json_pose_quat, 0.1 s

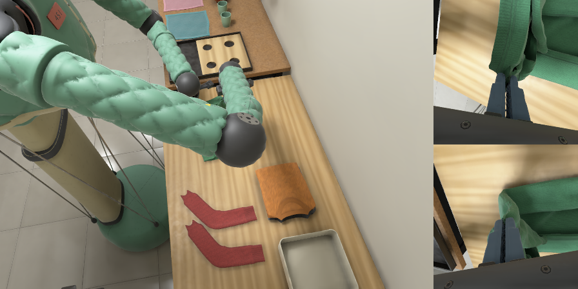R 599 57 132, -7 29 -95, 12 -95 -30, 2. L 457 38 130, 1 30 -95, 11 -95 -30, 4. Base. Camera 486 -799 1073, 3 56 -83, 99 -16 -6
{"right": {"position": [0.599, 0.057, 0.132], "rotation": [0.150, -0.986, -0.063, 0.024], "gripper": 0.002}, "left": {"position": [0.457, 0.038, 0.130], "rotation": [0.152, -0.987, -0.056, -0.013], "gripper": 0.004}, "base": [0.000, 0.000, 0.000]}

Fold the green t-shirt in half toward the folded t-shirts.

{"right": {"position": [0.605, 0.028, 0.130], "rotation": [0.172, -0.983, -0.063, 0.029], "gripper": 0.003}, "left": {"position": [0.462, 0.010, 0.128], "rotation": [0.173, -0.983, -0.055, -0.007]}}
